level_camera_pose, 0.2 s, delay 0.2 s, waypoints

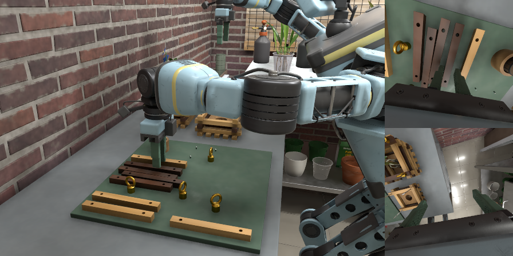R 126 146 1373, 0 100 0, 29 0 96, 110. L -86 385 754, 0 100 0, 27 0 96, 26. Base. Camera 433, 0 36 93, 100 0 0
R531536593500600500529500596110 L479596439500600500527500596026 B500500500

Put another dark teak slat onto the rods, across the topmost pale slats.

L478598439500600500527500596026
